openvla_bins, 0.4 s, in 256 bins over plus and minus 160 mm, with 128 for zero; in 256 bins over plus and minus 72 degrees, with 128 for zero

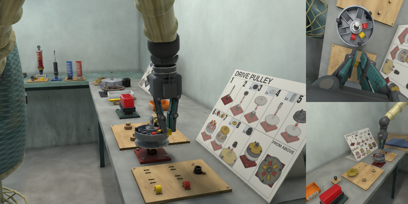R 40 64 801, 5 95 32, 97 -12 22, 13. Camera 1186, 0 -97 -23

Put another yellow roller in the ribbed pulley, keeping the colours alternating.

106 87 176 130 131 122 18
